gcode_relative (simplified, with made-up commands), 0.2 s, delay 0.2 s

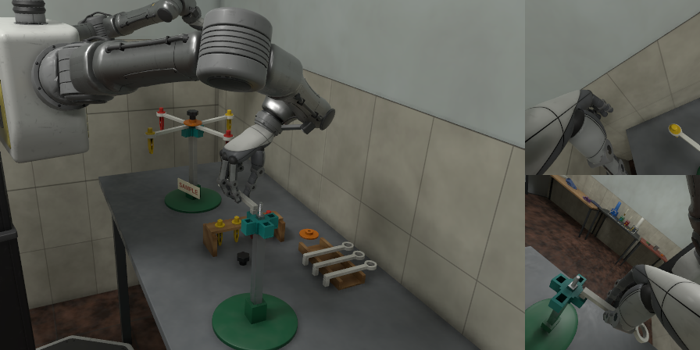R 331 -433 276, -5 -1 -100, -99 10 5, 7, tips 17 39 134, 25 61 135, 6 61 135, -12 47 60. L 659 230 431, 0 0 -100, -100 0 0, 104, tips 9 10 133, 25 -112 135, 7 -113 135, -11 -113 131. Base. Camera -199 -1175 705, 57 72 -39, 80 -60 5

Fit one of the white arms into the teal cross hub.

T1 G91 G1 X-0.1 Y-0.3 Z-1.9 A-0.1 B0.1 C0.1 S0.0
T1 M100 (thumb) -0.1 -15.3 4.2
T1 M100 (index) 1.1 9.0 3.0
T1 M100 (middle) 0.1 8.1 3.0
T2 G91 G1 X0.5 Y-0.1 Z-0.3
